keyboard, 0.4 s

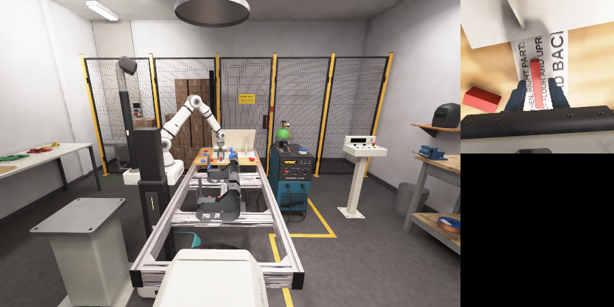R -86 566 1672, 0 100 1, 100 0 -5, 36. Base. Camera 638, 0 30 96, 100 0 0

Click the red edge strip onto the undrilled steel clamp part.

> f1 x35
